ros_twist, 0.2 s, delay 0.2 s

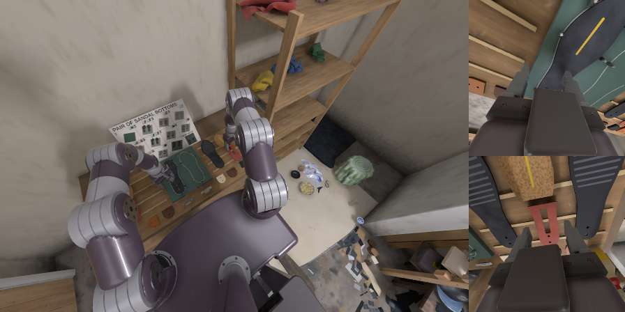R 470 -335 77, 0 0 -100, 2 -100 0, 67. L 479 104 63, 1 0 -100, 30 -95 0, 68. Base. Camera -6 -23 905, 42 -29 -86, -56 -83 1

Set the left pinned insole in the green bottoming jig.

right_twist: {linear: {x: 0.000, y: 0.000, z: 0.000}, angular: {x: 0.00, y: 0.00, z: 0.00}}
right_gripper: {position: 0.067}
left_twist: {linear: {x: 0.030, y: 0.202, z: 0.004}, angular: {x: -0.03, y: -0.01, z: 1.62}}
left_gripper: {position: 0.068}
cmd_vel: {linear: {x: 0.000, y: 0.000}, angular: {z: 0.00}}
